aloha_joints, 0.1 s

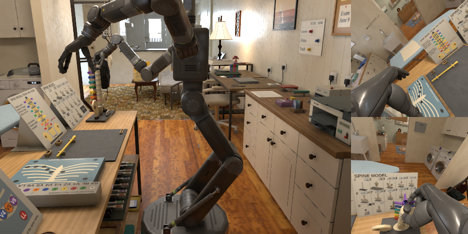R joints 45 27 10 89 28 -96 28, 550 -392 1106, 20 39 -90, 88 -47 0, 19, tips 15 23 125, 15 70 126, 6 43 74, -10 40 66, -22 39 60. L joints -17 122 20 115 92 -50 44, 418 347 1168, 0 4 -100, -100 0 0, 96, tips 15 12 123, 21 -106 124, 4 -106 125, -13 -107 122, -28 -104 102. Torso joints 366. Base. Camera 15 1517 1297, 1 -96 -27, -100 -1 -2
[-0.304, 2.138, 0.342, 2.005, 1.600, -0.867, 0.764, 1.00, 0.015, 0.012, 0.123, 0.021, -0.106, 0.124, 0.004, -0.106, 0.125, -0.013, -0.107, 0.122, -0.028, -0.104, 0.102, 0.777, 0.464, 0.179, 1.560, 0.485, -1.671, 0.493, 0.20, 0.015, 0.023, 0.125, 0.015, 0.070, 0.126, 0.006, 0.043, 0.074, -0.010, 0.040, 0.066, -0.022, 0.039, 0.060, 0.366, 0.000, 0.000, 0.000]

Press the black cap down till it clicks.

[-0.303, 2.137, 0.342, 2.005, 1.599, -0.868, 0.764, 1.00, 0.015, 0.012, 0.123, 0.021, -0.106, 0.124, 0.004, -0.106, 0.125, -0.013, -0.107, 0.122, -0.028, -0.104, 0.102, 0.768, 0.462, 0.181, 1.561, 0.484, -1.664, 0.492, 0.19, 0.014, 0.023, 0.125, 0.015, 0.070, 0.126, 0.006, 0.044, 0.074, -0.010, 0.040, 0.065, -0.021, 0.040, 0.060, 0.366, 0.000, 0.000, 0.000]
